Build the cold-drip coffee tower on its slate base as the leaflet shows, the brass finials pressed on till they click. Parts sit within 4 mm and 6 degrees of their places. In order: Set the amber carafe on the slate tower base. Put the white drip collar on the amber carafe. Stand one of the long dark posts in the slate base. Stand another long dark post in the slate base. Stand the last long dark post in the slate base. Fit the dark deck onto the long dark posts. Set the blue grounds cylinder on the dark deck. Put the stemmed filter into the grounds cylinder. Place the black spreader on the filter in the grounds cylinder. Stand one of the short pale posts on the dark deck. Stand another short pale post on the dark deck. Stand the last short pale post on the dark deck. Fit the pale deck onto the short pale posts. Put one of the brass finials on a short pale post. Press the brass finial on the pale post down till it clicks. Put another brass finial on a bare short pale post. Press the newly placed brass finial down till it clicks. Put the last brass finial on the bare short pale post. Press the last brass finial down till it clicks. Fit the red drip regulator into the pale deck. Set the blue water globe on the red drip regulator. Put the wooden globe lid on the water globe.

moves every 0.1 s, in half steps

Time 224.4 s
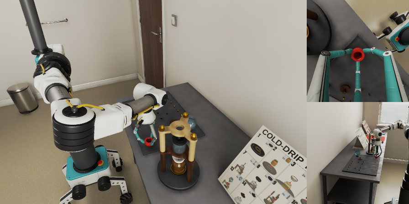C535 R487673413500600500443500582037t500476698i521512699m477514699e446576338

Rt500519494i475486490m527484490
hold
Ri474486490
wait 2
R497480500
R497460500
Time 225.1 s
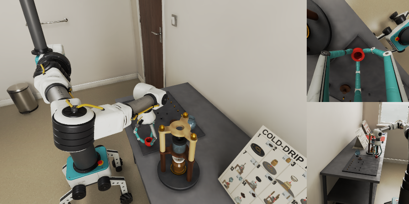C535 R487672413500600500443500582037t500476698i521512699m477514699e446576338

R499428502
R499400502
R499376502
R498364499
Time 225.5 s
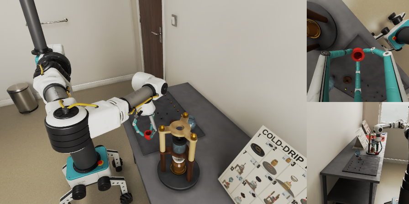C535 R487657413500600500443500582037t500476698i521512699m477514699e444575336

R501356496
R506354490
R514354480
R522358471
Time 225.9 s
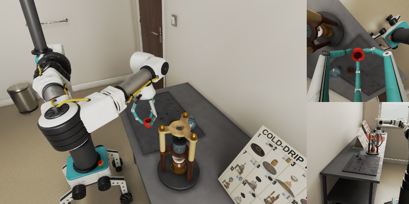C535 R489638411500600500443500582037t500476698i521512699m477514699e442572336

R533364460
R541370451
R551378439e499476504
R557386428e500476503
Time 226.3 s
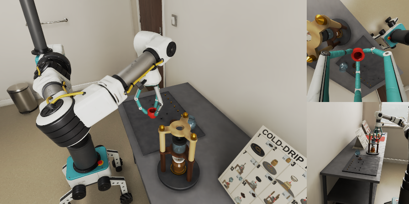C535 R496616403500600500443500582037t500476698i521512699m477514699e443569336

R564398420e505476507
R569406414e506476508
R574416411e511474512
R577426408e513472513
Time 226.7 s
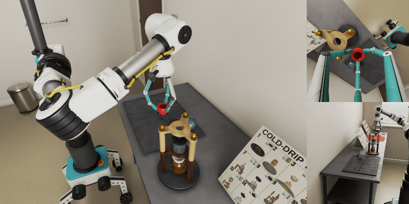C535 R506604392500600501443499582037t500476698i521512699m477514699e444565338

R575444407
R570464413t500518495i474487490m528484489
R556500430
R538528451
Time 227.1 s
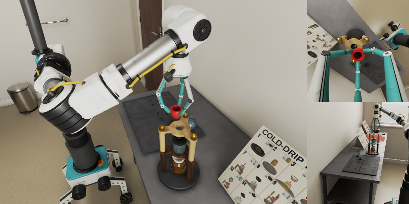C535 R518598377499600501443499582037t500476698i521513699m477514699e446562340

R520542473m527485490
R509542486
R503530497
R499520502
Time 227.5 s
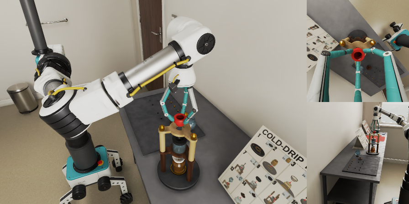C535 R520604374500600500443500582037t500476698i520513699m477514699e445564339

hold
R496504502
hold
hold
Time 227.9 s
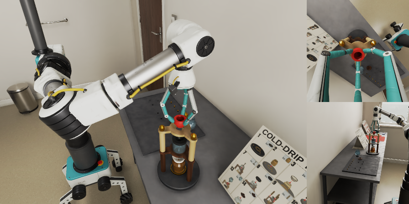C535 R521605374500600500443500582037t500476698i520513699m477514699e445565339

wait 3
R499500502503500500500
R499504502504500501500
R499508502
R497512500
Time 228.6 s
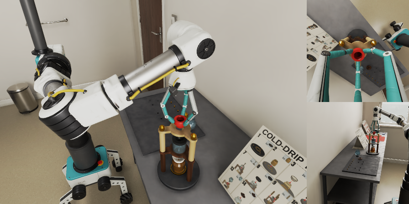C535 R521606374500600502443498582037t500476698i520513699m477514699e445565338

R496512502t499517495m528484489
R496512502
R497512503
R499514502
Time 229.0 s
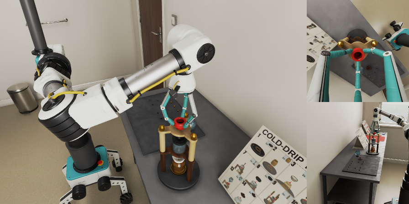C535 R521608374499600502443498582037t500476698i521513699m477514699e444566338

R499514502
R496514502
R496512502
R496508502
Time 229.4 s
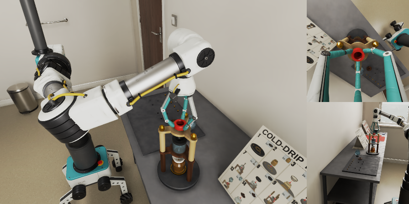C535 R521611374499600502443498582037t500476698i521513699m477514699e444567338

Ri473488490m528485489
hold
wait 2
Rt500509498i485493496m516491495
Rt500501500i499499500m502499500
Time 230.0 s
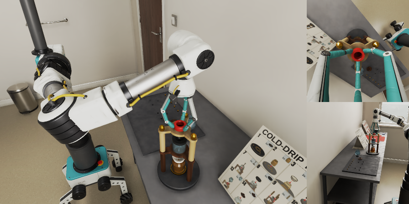C535 R521612374499600502443498582038t500476698i521513699m476514699e444567337

Rt500499500i501500500m499500500
Rt500499500i501501500m499501500
Rt500498500i501501500m499501500
Rt500498500i502501500m498501500
Rt500494500i506503500m496502500
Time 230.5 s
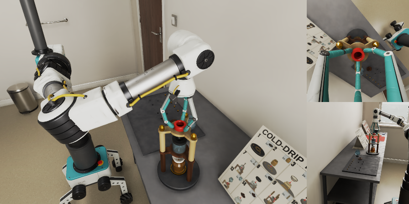C535 R521612374499600502443498582045t500472699i524515699m473516699e444567337

hold
Rt500496501m498501500
Rt500498501i502500500
R496492502t500496501i504501500m497501500
R497478503
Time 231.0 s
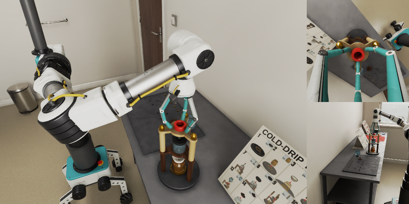C535 R521612374499600502443498582056t500466700i530517700m470517699e444567337

R501458508t500496500i504502500m496502500
R505438522t500496500i503502500m497502500
R513430547
R524438577e547448544
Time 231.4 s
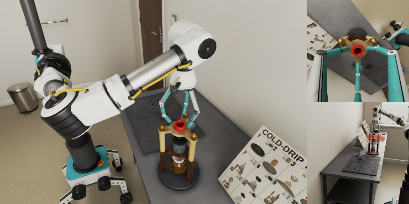C535 R522605377500600502443498582065t500461700i534519699m466520699e447564340

R534454606
R541476626498500499500
R545494634
R545510637
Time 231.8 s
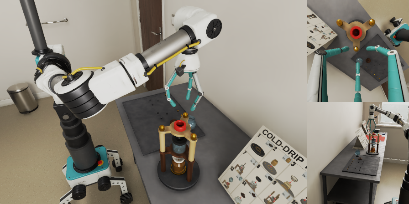C535 R528600394499600501443499582066t500461700i534520699m466520699e456556349

R546518638
R545528637
R545538634500500500500
R541552628e560498581
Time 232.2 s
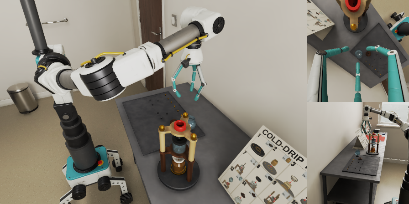C535 R535604414499600501443499582066t500461700i534520699m466520699e466552362

R541566620e554506576
R535584608e550516571
R529602590500500497500
R522618573
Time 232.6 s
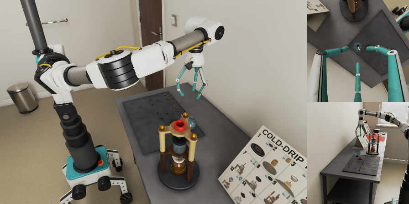C535 R541616432499600500443499582066t500461700i534520699m466520699e474553373

R516628553
R509634533
R502632517
R499622507
